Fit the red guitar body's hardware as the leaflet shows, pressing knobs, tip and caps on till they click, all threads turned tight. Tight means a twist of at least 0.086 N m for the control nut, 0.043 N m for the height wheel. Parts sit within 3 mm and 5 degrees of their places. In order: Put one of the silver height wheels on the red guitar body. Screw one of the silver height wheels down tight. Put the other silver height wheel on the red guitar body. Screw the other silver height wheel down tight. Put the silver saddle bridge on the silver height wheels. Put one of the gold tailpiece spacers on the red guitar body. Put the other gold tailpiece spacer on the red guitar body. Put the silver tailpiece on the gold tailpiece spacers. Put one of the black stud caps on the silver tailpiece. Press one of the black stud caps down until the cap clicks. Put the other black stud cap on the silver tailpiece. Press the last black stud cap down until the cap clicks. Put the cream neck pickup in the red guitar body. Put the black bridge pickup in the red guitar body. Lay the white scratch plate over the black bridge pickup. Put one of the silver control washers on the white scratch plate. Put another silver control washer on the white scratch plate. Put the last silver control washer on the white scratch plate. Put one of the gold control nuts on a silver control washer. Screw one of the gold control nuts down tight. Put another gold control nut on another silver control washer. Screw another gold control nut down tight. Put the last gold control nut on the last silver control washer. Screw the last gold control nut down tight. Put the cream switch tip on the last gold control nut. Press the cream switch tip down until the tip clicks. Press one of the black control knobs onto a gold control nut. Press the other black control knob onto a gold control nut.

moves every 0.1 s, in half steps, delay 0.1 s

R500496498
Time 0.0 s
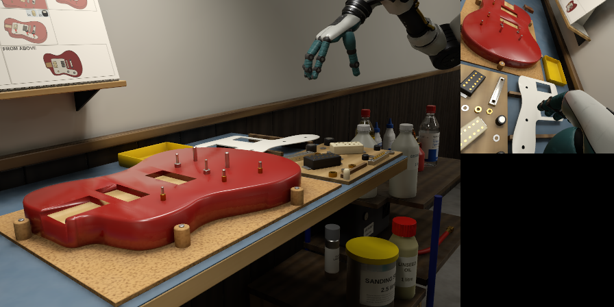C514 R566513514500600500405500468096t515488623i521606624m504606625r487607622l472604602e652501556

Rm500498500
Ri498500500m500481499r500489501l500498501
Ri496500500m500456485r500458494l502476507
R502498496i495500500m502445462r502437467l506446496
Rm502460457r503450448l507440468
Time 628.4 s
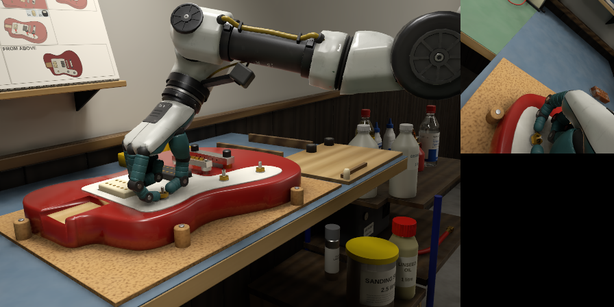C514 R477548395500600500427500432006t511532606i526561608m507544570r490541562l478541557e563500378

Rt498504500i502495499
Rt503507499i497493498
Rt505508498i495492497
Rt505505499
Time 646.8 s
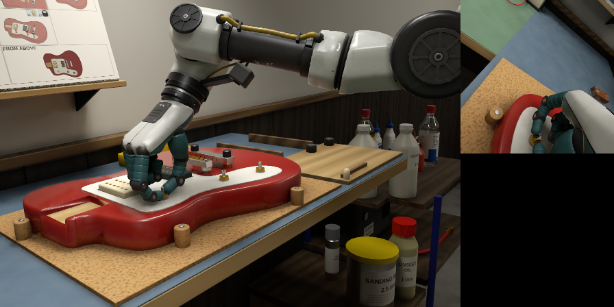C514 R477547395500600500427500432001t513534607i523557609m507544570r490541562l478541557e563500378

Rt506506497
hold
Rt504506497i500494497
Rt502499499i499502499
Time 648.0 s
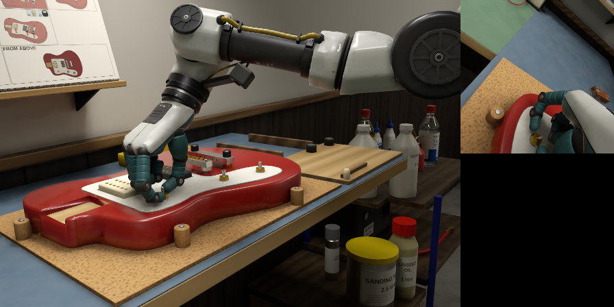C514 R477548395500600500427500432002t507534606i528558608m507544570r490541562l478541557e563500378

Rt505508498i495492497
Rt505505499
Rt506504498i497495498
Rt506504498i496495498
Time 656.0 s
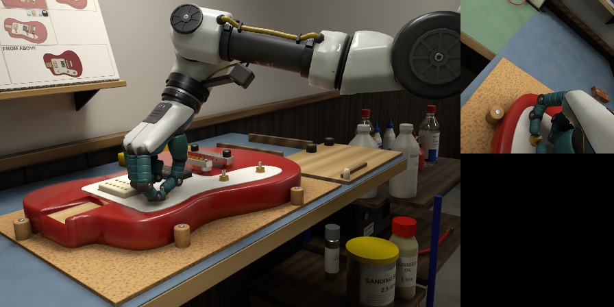C514 R477547395500600500427500432000t509536607i527555608m507544570r490541562l478541557e563500378

Rt506505498
Ri497495497
Rt506505497i496495496
Rt507505497
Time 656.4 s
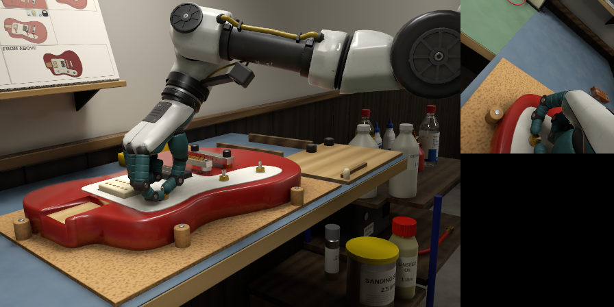C514 R477547395500600500427500432001t512535607i524557609m507544570r490541562l478541557e563500378

Rt507505496i496495496
Rt506505497
Rt505506497
Ri500494497
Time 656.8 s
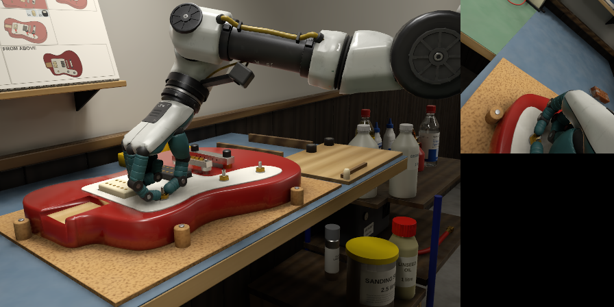C514 R477547395500600500427500432002t517534606i519558609m507544570r490541562l478541557e563500378

Rt503499500i499502499
Rt502497500i498504499
Rt500497500i499504500
Rt496498500i504503500
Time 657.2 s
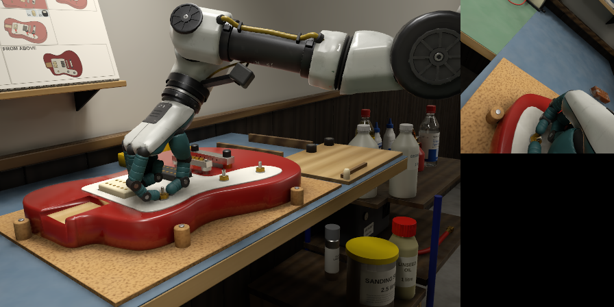C514 R477548395500600500427500432006t519532606i518562608m507544570r490541562l478541557e563500378

Rt491500500i508499500
Rt489502500i510497500
Rt492503500i506496500
Rt498504500i501495499
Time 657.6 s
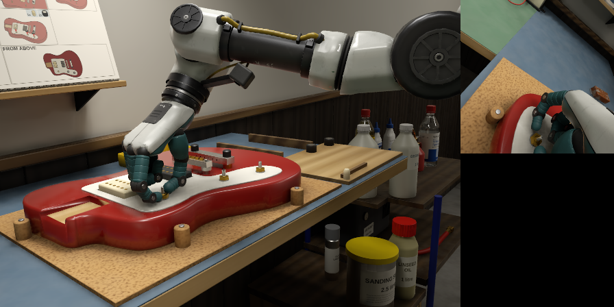C514 R477548395500600500427500432004t508533606i528560608m507544570r490541562l478541557e563500378

Rt503507499i497493498
Rt505508498i495492497
Rt506505499
Ri497495498
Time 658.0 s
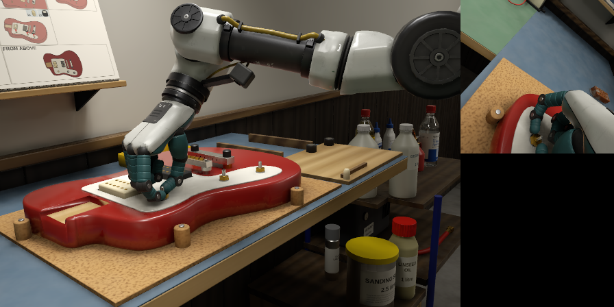C514 R477547395500600500427500432000t509536607i526556608m507544570r490541562l478541557e563500378

Ri497495497
R500500498t506504498i496495497
Rt507504497
Rt507505497i495495496
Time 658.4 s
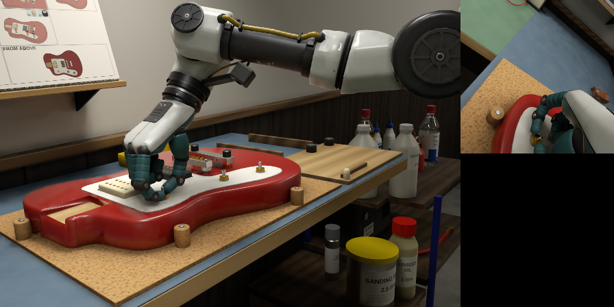C514 R477547395500600500427500432001t512534607i523558609m507544570r490541562l478541557e563500378

Rt507506497
Rt506506497
Rt505506497i499493496
Rt503505498i500494497
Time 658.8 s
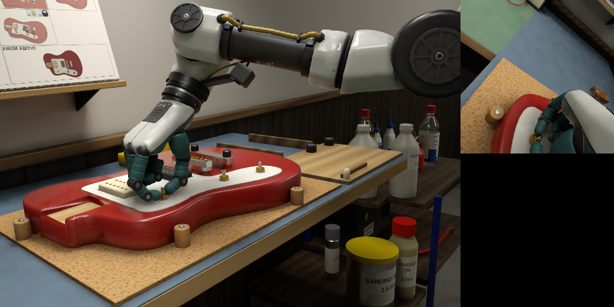C514 R477547395500600500427500431003t517533607i519559609m507544570r490541562l478541557e563500379

Rt503502499i500499499
Rt503499499i500503499
Rt502498499i499504500
hold
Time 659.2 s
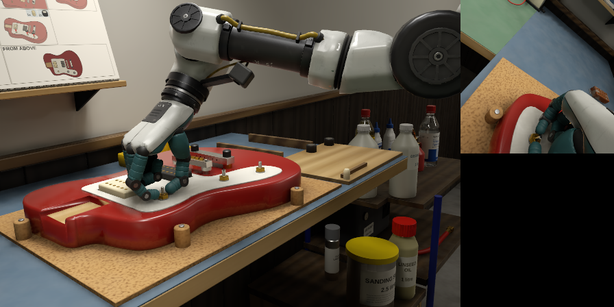C514 R477548395500600500427500432005t519532606i518561608m507544570r490541562l478541557e563500379

Rt499499500i500502500
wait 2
Rt500499500m500500501
Rt499498501i500501500m500500504r500499503l500500501
Rm500500504
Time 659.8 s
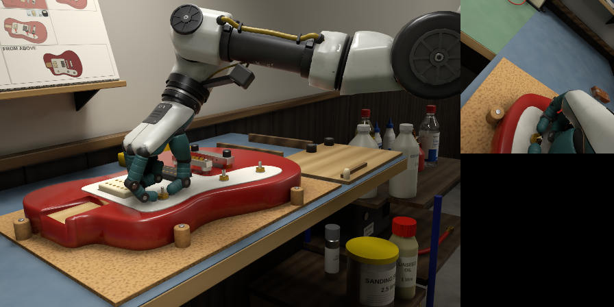C514 R477548395500600500427500432008t518530606i518563608m507544571r490541563l478541557e563500378

Ri499502500r500500502l500500501
R502496498500494502500r500500501
R502496496500486502500r500500501l500499501
R502496496500476500500
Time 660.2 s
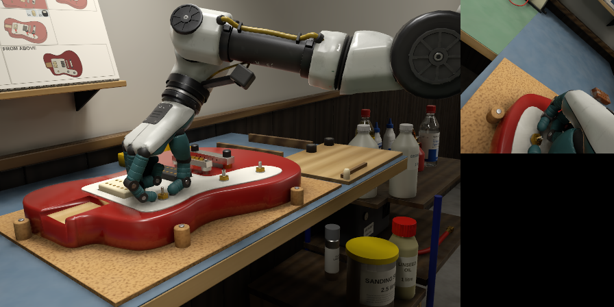C514 R477548395500600500430500428010t518529607i517565608m507544574r490540566l478541558e562499379

R500496496500470500500l501498502
R500494498500468500500l501499501
R500496498500468500500
R502496498502474500500
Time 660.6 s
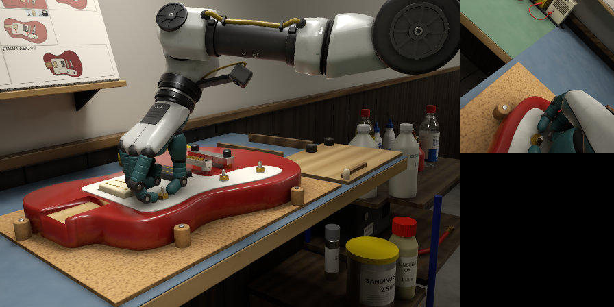C514 R477548395500600500447500415010t518529607i517565608m507544574r490540566l479539559e556490381

R502496496500482500500
R503496494500492500500
R502494496
hold
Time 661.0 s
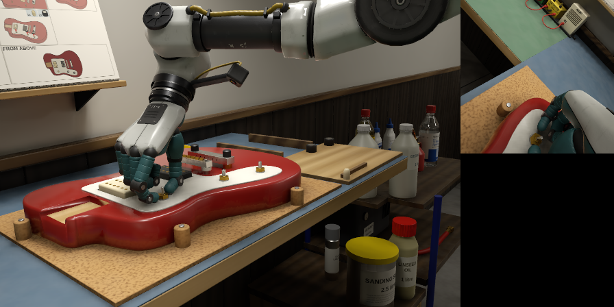C514 R477548395500600500455500411010t518529607i517565608m507544574r490540566l479539559e554485382

hold
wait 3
R504496497
hold
hold
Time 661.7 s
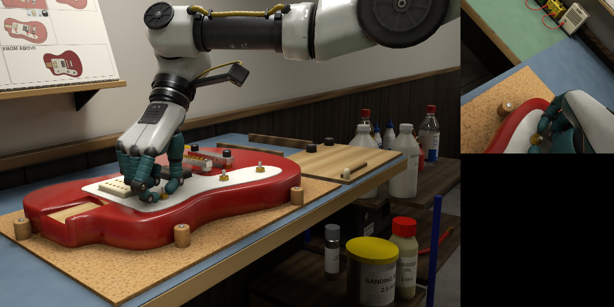C514 R477548395500600500454500411010t518529607i517565608m507544574r490540566l479539559e554486382

R502496498
hold
Rt500501500i500499500
Rt500505500i501495500
hold
